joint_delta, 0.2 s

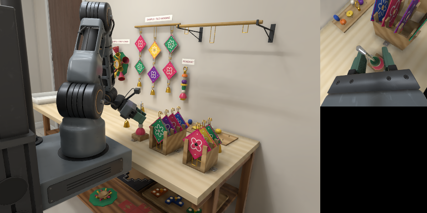R joints -42 25 139 95 -57 161, 396 94 106, 63 -55 -55, -68 -74 -3, 42. Torso joints 448. Base. Camera -228 -604 410, 71 66 -25, 69 -72 5

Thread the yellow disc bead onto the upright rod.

R487493502515496495500 B500500500
